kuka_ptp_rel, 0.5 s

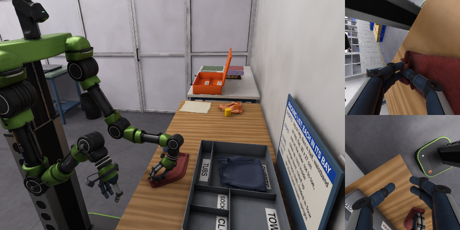R joints -4 -6 139 -18 -95 -160, 421 -234 192, 0 0 -100, -91 42 0, 30, tips 0 -24 145, 12 23 147, -12 23 146. L joints -7 21 70 11 -101 -134, 477 69 33, -65 -50 -57, 45 35 -82, 0, tips 0 8 145, 12 -5 147, -12 -4 148. Torso joints 648. Base. Camera 839 -819 849, -23 88 -42, 97 24 -5

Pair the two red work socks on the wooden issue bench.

L: PTP_REL {A1 0.96, A2 1.56, A3 -2.78, A4 -0.22, A5 1.03, A6 -1.19}
